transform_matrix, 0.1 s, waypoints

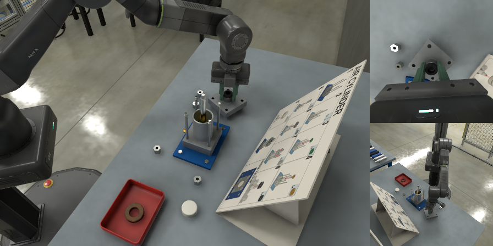R 758 -22 53, 0 0 -100, 93 -38 0, 29. Base. Camera 501 -616 660, 12 64 -76, 97 -23 -4
matrix: 0.380 0.925 -0.001 0.758 0.925 -0.380 0.001 -0.022 0.001 -0.001 -1.000 0.053; gripper: 0.029
base: 0.000 0.000 0.000

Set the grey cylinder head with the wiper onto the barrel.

matrix: 0.537 0.844 -0.002 0.741 0.844 -0.537 0.001 -0.039 0.000 -0.002 -1.000 0.116; gripper: 0.018
base: 0.001 0.000 0.000
